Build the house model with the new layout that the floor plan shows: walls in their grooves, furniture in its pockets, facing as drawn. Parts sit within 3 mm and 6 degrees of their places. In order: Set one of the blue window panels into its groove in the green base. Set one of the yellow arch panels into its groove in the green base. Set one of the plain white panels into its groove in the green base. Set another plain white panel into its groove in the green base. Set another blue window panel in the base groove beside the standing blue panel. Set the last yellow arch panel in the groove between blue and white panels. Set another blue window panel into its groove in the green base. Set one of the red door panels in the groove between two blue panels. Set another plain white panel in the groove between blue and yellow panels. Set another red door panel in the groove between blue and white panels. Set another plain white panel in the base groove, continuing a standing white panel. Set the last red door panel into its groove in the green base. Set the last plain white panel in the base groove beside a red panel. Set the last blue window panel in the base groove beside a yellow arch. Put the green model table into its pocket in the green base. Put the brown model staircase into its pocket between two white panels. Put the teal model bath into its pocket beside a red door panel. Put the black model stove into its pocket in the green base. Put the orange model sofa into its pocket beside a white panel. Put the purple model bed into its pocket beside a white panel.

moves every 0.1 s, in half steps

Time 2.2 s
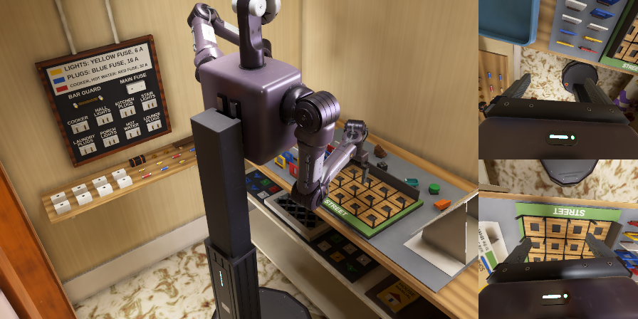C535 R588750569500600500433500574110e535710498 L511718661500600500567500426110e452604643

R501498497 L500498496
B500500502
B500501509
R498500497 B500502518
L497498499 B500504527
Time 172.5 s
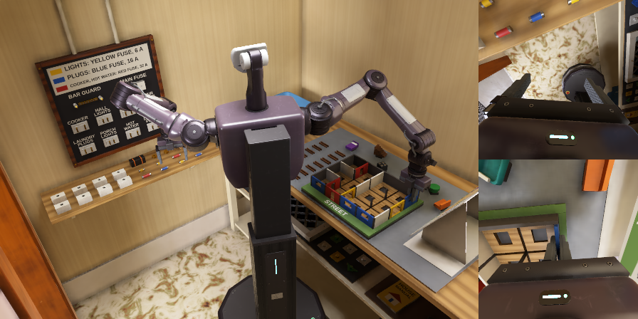C535 R654786570501600500555499416005e615673616 L398766643500600500599500515110e380653584

R494498506
R494500506
hold
R497508502
R499514498
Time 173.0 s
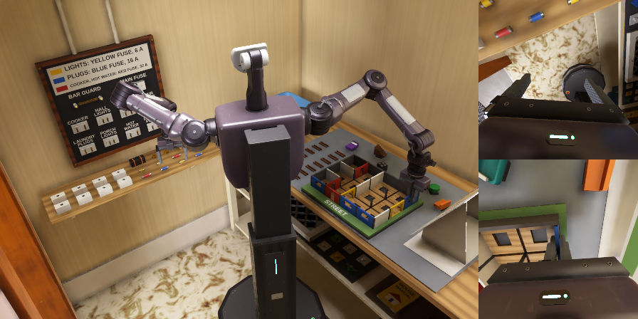C535 R654787570501600499555499416005e614673616 L398766643500600500599500515110e381653584

hold
R499502498
hold
hold
R499500498500500500524
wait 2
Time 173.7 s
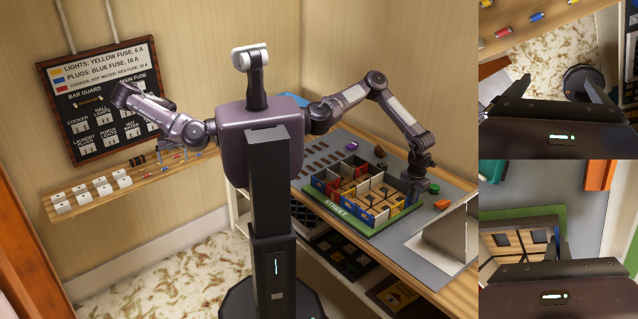C535 R654788570500600500555499416010e615674615 L398766642500600500599500515110e380653584

R499500498
hold
hold
R499492498500498500500
R503480501500496500500
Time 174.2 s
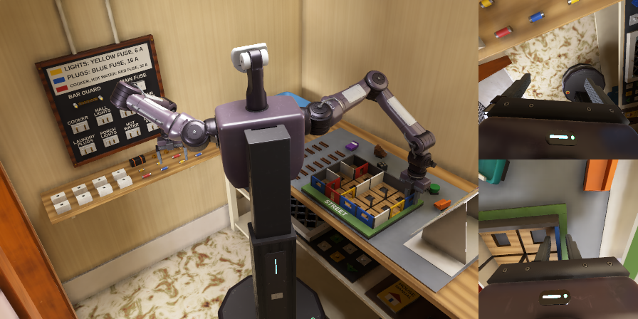C535 R654788570500600499556499417029e615674615 L398766642500600500599500515110e380653584

R508462507501490502500
R516440512501480502500
R523440517502472499500
R529464518502468499500
R530484520500466500537
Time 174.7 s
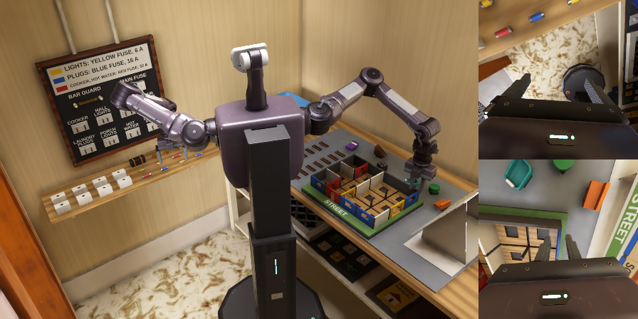C535 R659776575500600500571500430029e612672618 L398766643500600500599500515110e380653584

R532494519500464500500
R531498521500464500500
R531500521500464500500
R531498521500464500500
R530498520500466500500
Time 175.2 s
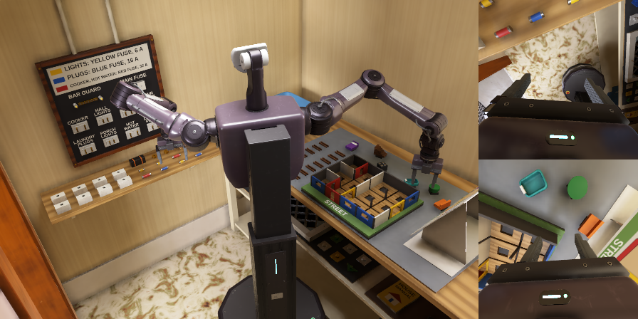C535 R668775581500600500591500459066e613674618 L398766643500600500599500515110e380653584

R530498520502466499500
R531498521502464499500
R531498521500464500500
R530498520500466500500
R530500520500466500500
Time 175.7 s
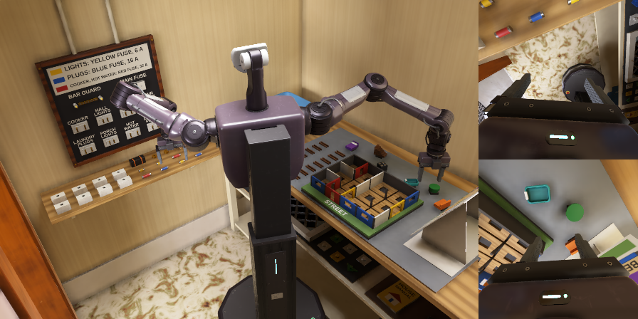C535 R677775587500600500600500492066e616677615 L398766643500600500599500515110e380653584

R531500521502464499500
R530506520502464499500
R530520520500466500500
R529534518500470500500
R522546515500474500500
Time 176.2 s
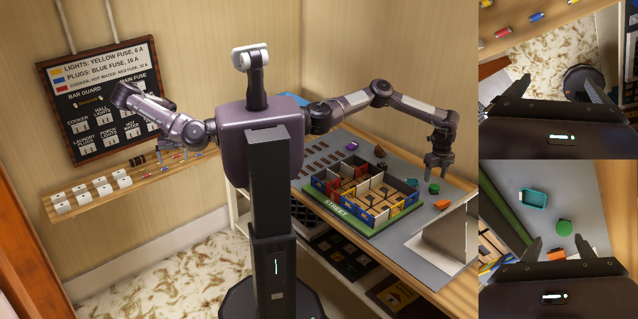C535 R686780593499600500597501524066e620681608 L398766643500600500599500515110e380653584

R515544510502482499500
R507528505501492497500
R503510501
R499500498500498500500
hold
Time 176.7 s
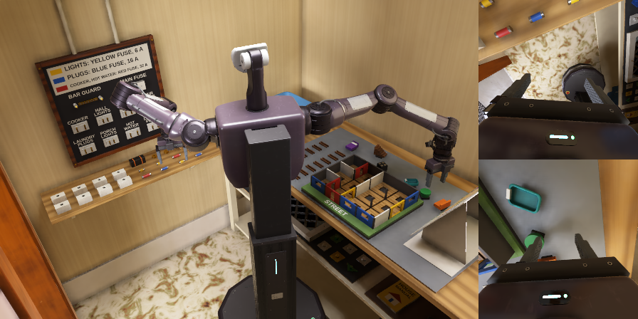C535 R688787595500600500594500533066e622685604 L398766643500600500599500515110e380653584

hold
hold
R489500493500500500493
R476500486
R457498474
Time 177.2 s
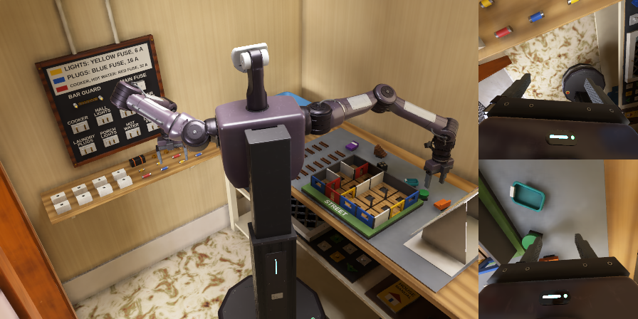C535 R686788594499600500594501534066e621684606 L398766642500600500599500515110e380653584

R442496464
R451496468
R470498480
R487498489
R497498495500500500500
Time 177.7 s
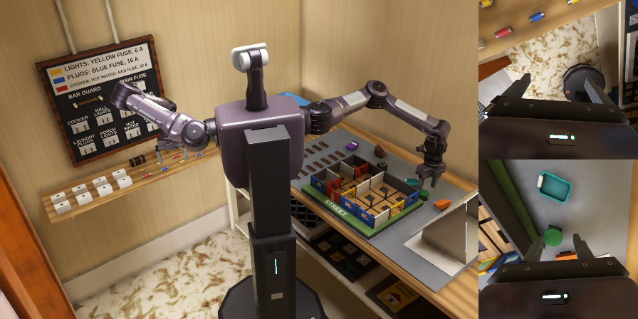C535 R676787587500600500594500533059e617684614 L398766642500600500599500515110e380653584

hold
hold
hold
hold
R498498497500502500507
R498500497500506500500
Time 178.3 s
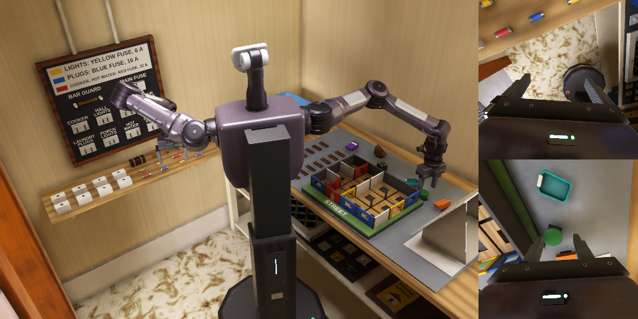C535 R676787587500600500595500532059e616684614 L398766643500600500599500515110e380653584

R496500498500514500500
R496498498502522499500
R496498498500528500500
R496498498500530500500
R496498498500532500500
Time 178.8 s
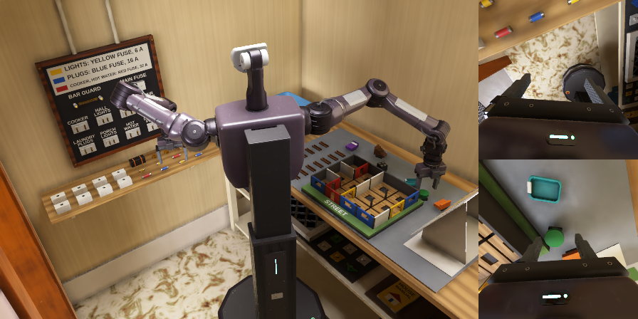C535 R675787587500600500600500509066e617682614 L398766643500600500599500515110e380653584

R495498496500534500500
R496498498500532500500
R495500496500532500500
R494508497500532500500
R494516497500532500500
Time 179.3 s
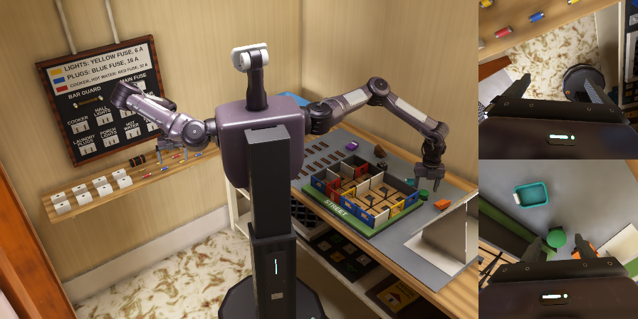C535 R674789587499600500597500477066e617680613 L398766643500600500599500515110e380653584

R496524498502526499500
R499528498502518499500
R499520498500510500500
R498510497499504498500
R497504499
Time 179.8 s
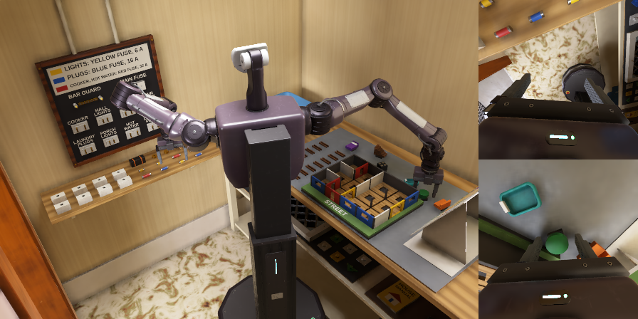C535 R674795587500600500594500465066e619681611 L398766642500600500599500515110e380653584

R497500499500500500500
hold
hold
R501498497500500500460
R499498498500500500460
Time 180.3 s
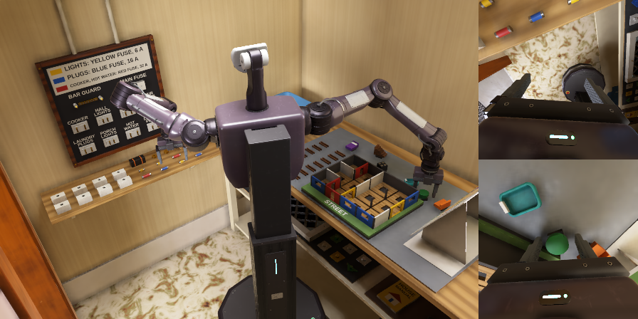C535 R674795587500600500594500465066e619681610 L398766642500600500599500515110e380653584

R499498498500500500460
R499496498500500500460
R499498498500500500460
R499498498500500500490
R499496498500500500490
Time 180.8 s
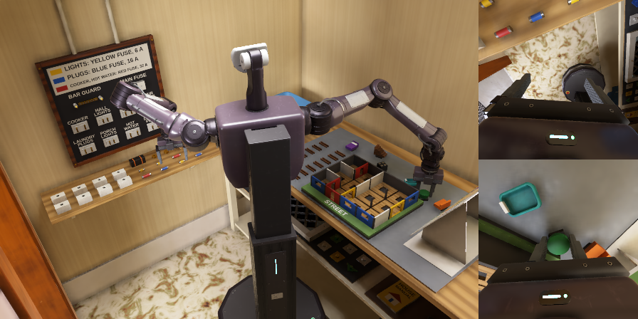C535 R674795587500600500594500465042e619681610 L398766643500600500599500515110e380653584

R499486498502500499490
R497468499
R495440499500498500500
R488414495500496500500
R469408486500488500500
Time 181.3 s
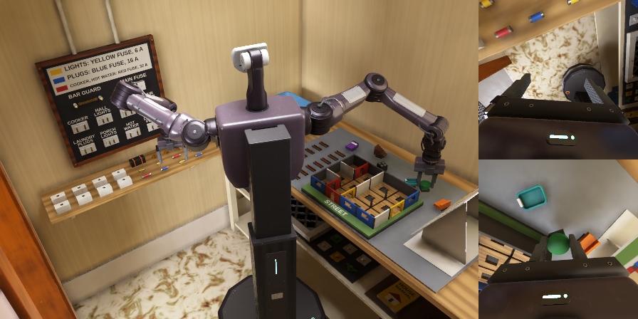C535 R673779586501600500595499467042e615677615 L398766643500600500599500515110e380653584

R448418477500480500500
R429446469501472502500e465482539
R416474463501466502500e469476530
R412492461500462500500e471484526
R411498462499462503500
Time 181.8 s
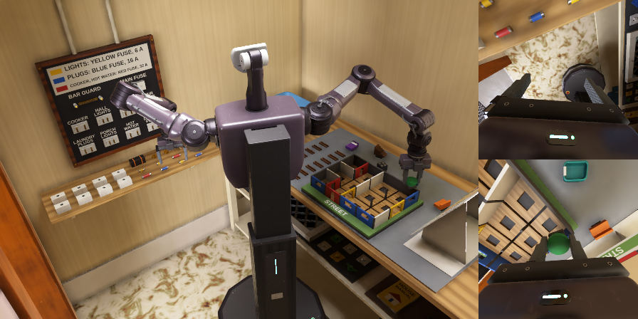C535 R652770577501600500600499497042e606671625 L398766642500600500599500515110e380653584

R413500462499464503500e480498518
R412500463500464500500e482482513
R418498466500466500500
R429498469498470501500
R453502479498480501500
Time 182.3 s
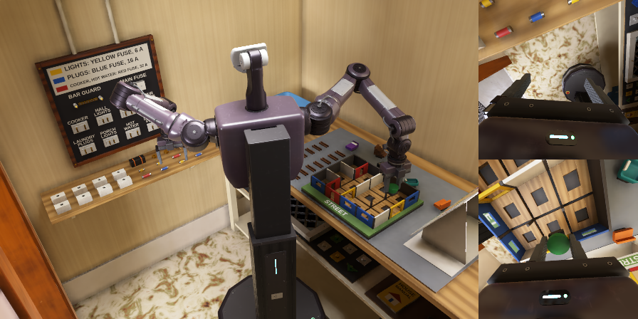C535 R630770569501600500596499528042e602670629 L398766642500600500599500515110e380653584

R477506488501490502500
R493512495501496502500
R498516497
R501512497
R501506497
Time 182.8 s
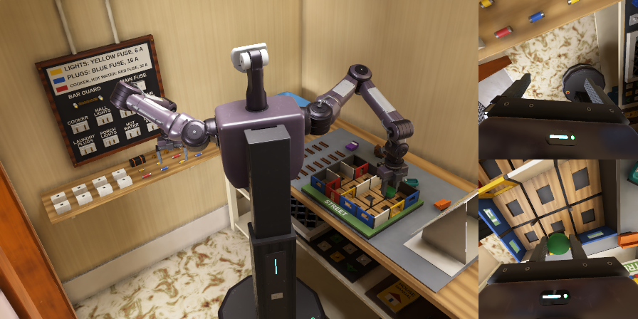C535 R629773568500600500595500531042e603671628 L398766642500600500599500515110e380653584

R499502498
hold
R499500498
hold
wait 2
R499516498496500500500
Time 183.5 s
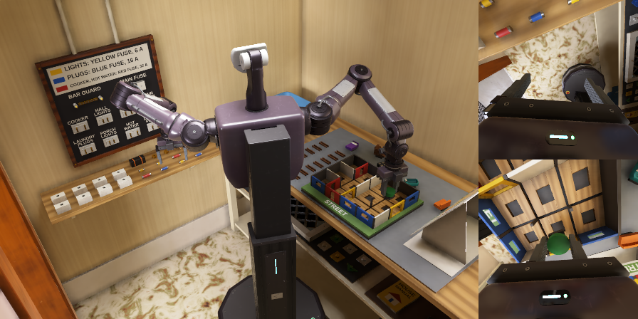C535 R628774568500600499595500531042e603671628 L398766642500600500599500515110e380653584

R499536498492500502500
R500554500491500501500
R499564498491500501500
R498554497
R500536496
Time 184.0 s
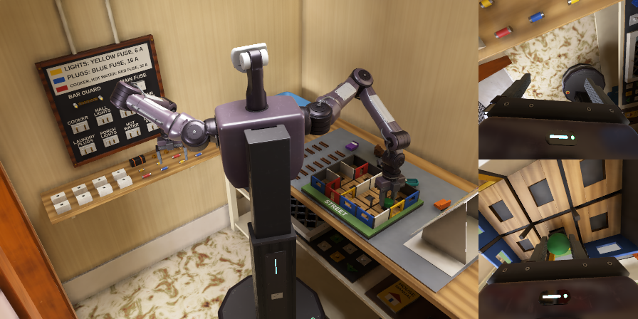C535 R628788568499600493595503531042e604676627 L398766643500600500599500515110e380653584

R499516498
R498500501
R501498506
R502500508
R501502506502500499500
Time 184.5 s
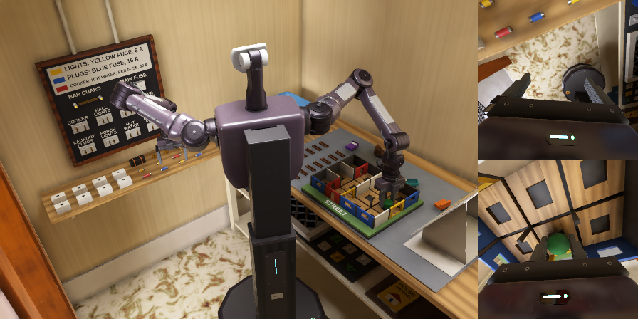C535 R628789569499600492595504530042e604676627 L398766642500600500599500515110e380653584

R502506503506500499500
R500510500511500498500
R500514496514500496500
hold
hold
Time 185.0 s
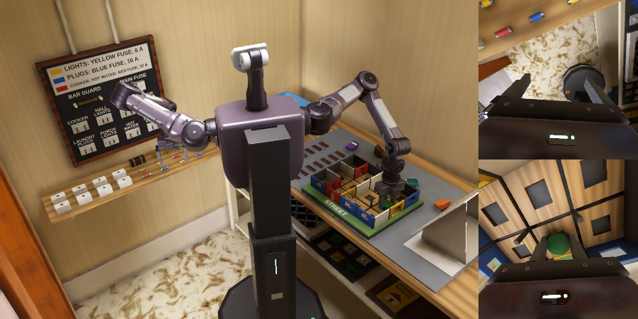C535 R628792568500600500595500531042e609677623 L398766642500600500599500515110e380653584

hold
R499498498500500500510
R499498498501500502507
hold
R499500498502500499500
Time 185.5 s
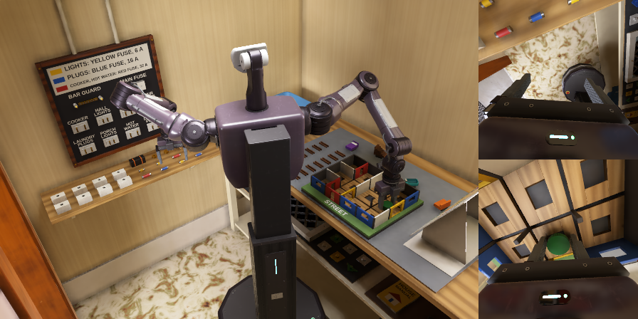C535 R628792568500600500595500531049e609677623 L398766642500600500599500515110e380653584

hold
hold
R501496497
R501486497
R499472503
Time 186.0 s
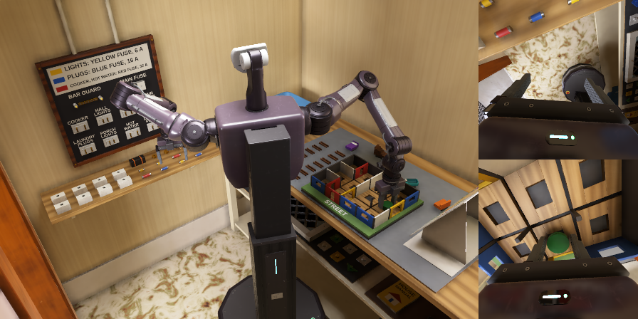C535 R628790568500600500595500531049e609677623 L398766642500600500599500515110e380653584

R503446521500496500500
R510426541500494500500
R516436567500490500500
R519460588500488500500
R524482597500486500500
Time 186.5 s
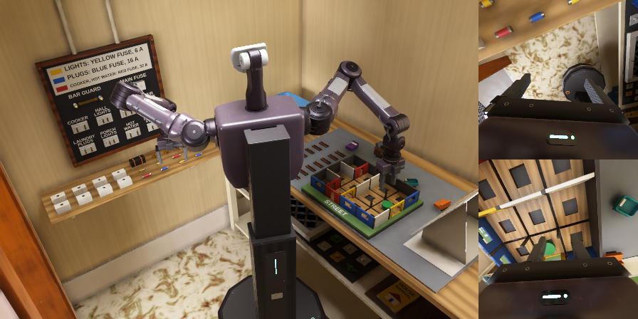C535 R632775586500600500592500539049e594670634 L398766643500600500599500515110e380653584

R524494597501484502507
R525498599501484502500
R525500599500486500500
R523500600502486499500
R523498600502484499500
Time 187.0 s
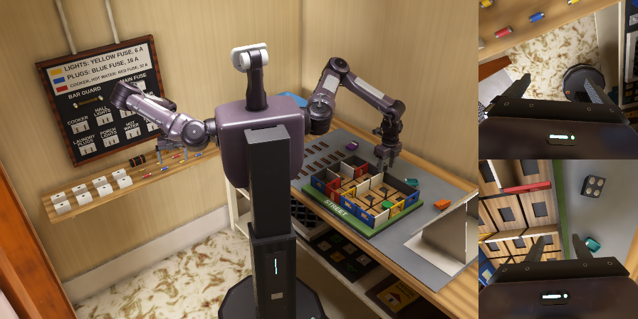C535 R639775614500600500585500552056e583667639 L398766643500600500599500515110e380653583

R522498598500484500500e484492505
R524498597500486500500
R524498597502486499500
R524500597502486499500
R525500599500486500500
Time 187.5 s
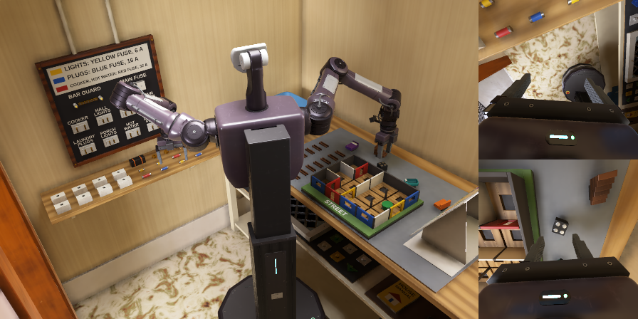C535 R646775642500600500577501564056e582667640 L398766643500600500599500515110e380653583

R524500597500484500500
R522504598502484499500
R523510595502486499500
R520520583502488499500
R516526564502490499500
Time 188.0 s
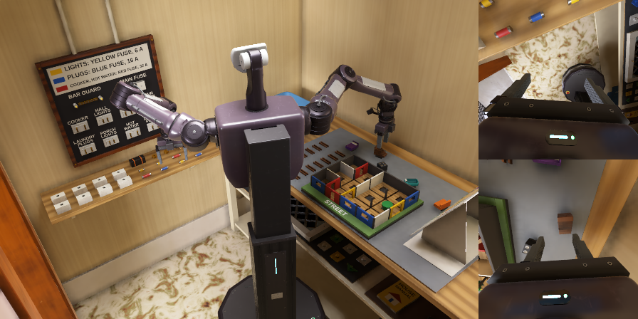C535 R652779668500600499568501573056e590675637 L398766643500600500599500515110e380653583

R510520538502494499500
R504510514
R499502503
hold
R496498498
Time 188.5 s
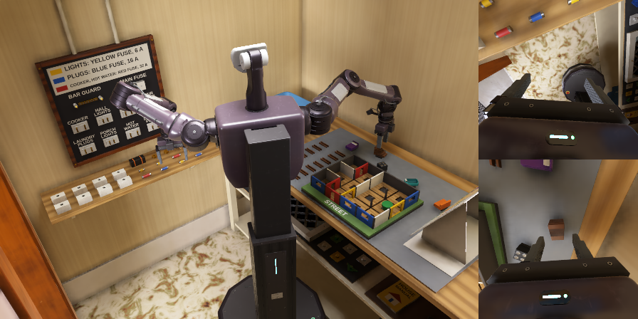C535 R653782672500600500567500574056e594679635 L398766642500600500599500515110e380653583

hold
hold
R498502497
R498508497
R495522496500504500500
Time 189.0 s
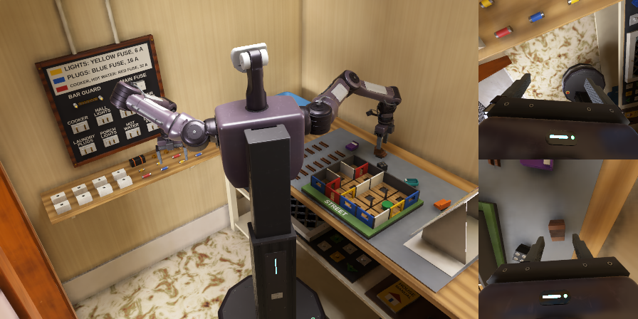C535 R653784672500600500567500574056e594680635 L398766643500600500599500515110e380653583

R496538493500506500500
R499546494500504500500
R498542497
R498528497
R498514497e502524496
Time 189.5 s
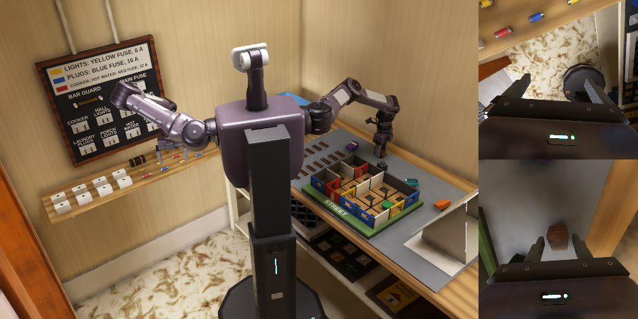C535 R652794671500600500569500572056e596688634 L398766643500600500599500515110e380653583

R498504497e498516497
Re499508498
hold
hold
R499498498500500500460
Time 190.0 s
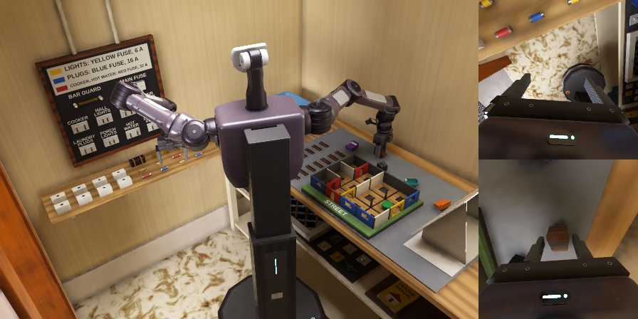C535 R652795671500600500569500572056e596690634 L398766643500600500599500515110e380653583

R499498498500500500460
R498496497500500500460
hold
R496498498502500499460
R496498498502500499460
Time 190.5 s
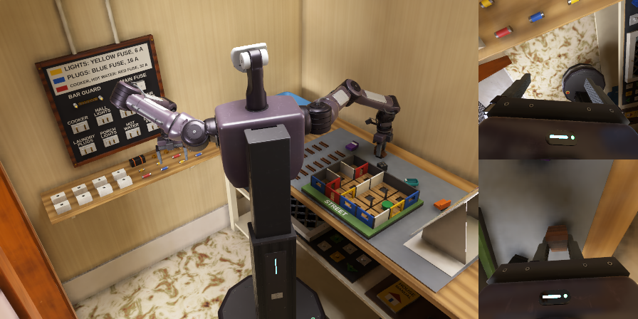C535 R652795671500600500569500572034e596689634 L398766643500600500599500515110e380653583

hold
R499498498
R498496497
R494490494500502500500
R484474488
R471452478500502500500
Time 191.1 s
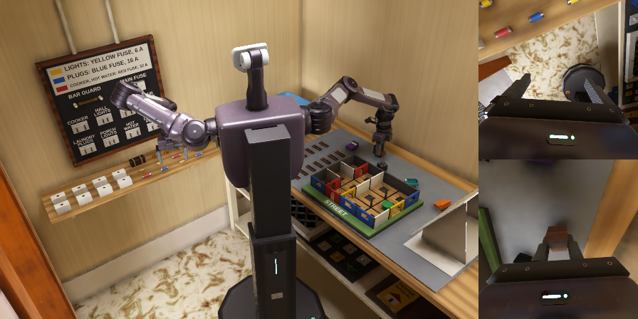C535 R650791669500600500570500572034e593687636 L398766643500600500599500515110e380653583

R456434468500504500500
R444424456500506500500
R439424450498506501500
R437432446498506501500
R437450446498508501500
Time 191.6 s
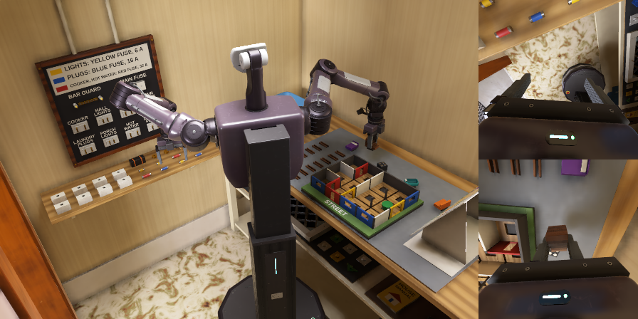C535 R634772657500600501574499568034e572669644 L398766642500600500599500515110e380653583

R436472449498508501500e434468506
R436490449498506501500e438478504
R438496448500506500500e441486502
R438498448500506500500e444490500
R436500449498508501500e443490498
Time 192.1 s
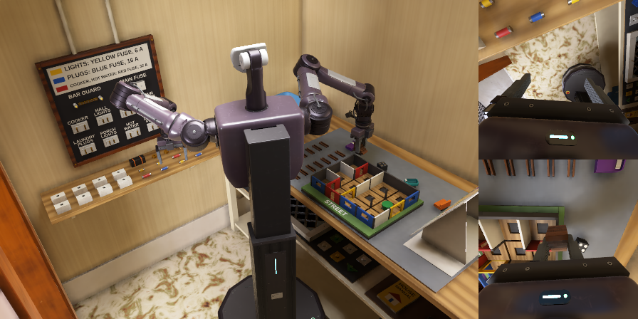C535 R617770643501600500578499563034e554663644 L398766643500600500599500515110e380653583

R436500449498508501500e449492495
R438500448500506500500e449492492
R438500448500506500500
R439500450498506501500
R442498452499506503500
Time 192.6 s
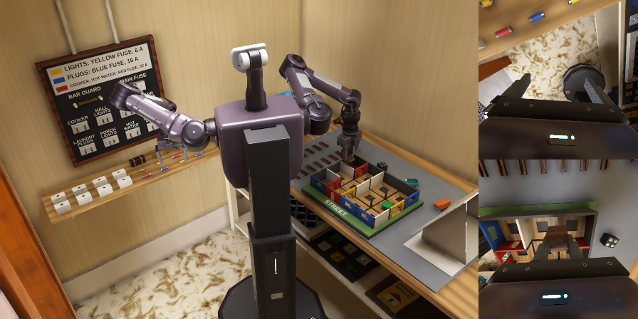C535 R599770630501600500582500558034e540661642 L398766642500600500599500515110e380653583

R448498458501506502500
R460500467500504500500
R476502479
R489506488
R497510495
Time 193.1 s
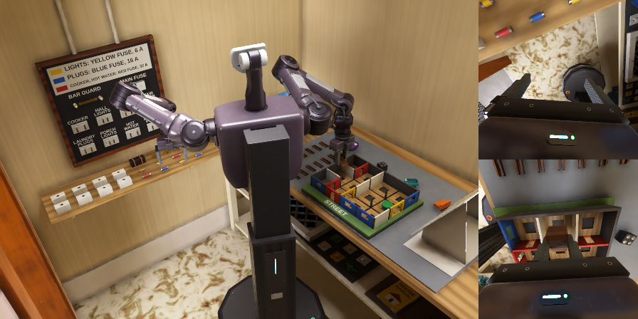C535 R591771623500600500583500556034e532660640 L398766642500600500599500515110e380653583

R501512497501502502500
R503512498
R502510499500500500500
R502506499
hold
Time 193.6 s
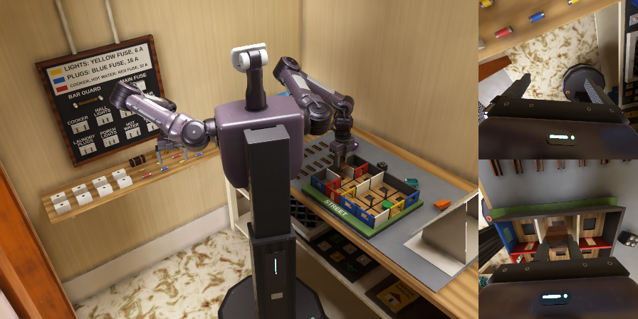C535 R591773623500600500584500555034e533662641 L398766642500600500599500515110e380653583

R501500497
hold
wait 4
R504500500
hold
hold
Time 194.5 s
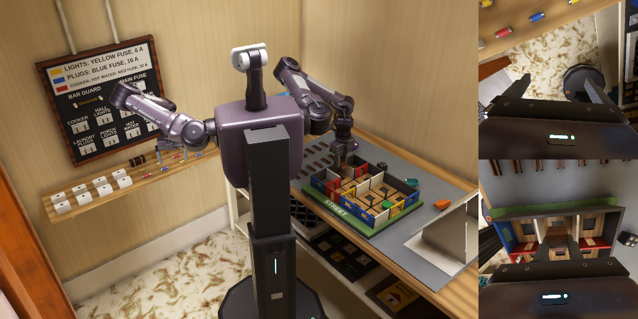C535 R592773624500600500583500555034e534663641 L398766642500600500599500515110e380653583

hold
R501516497497500502500
R501536497492500502500
R503556498491500501500e511536512
R502564496491500501500
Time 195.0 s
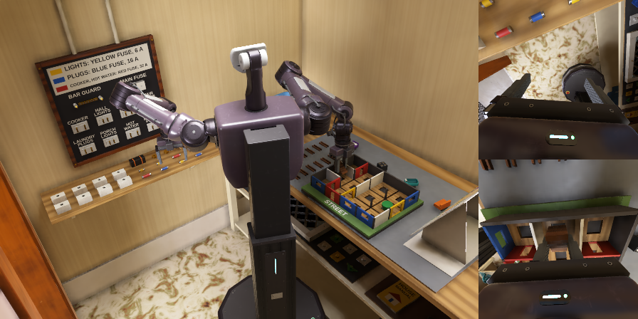C535 R592783623499600494583504555034e536668643 L398766643500600500599500515110e380653583

R501554497
R501538497
hold
R500500500
R502498503
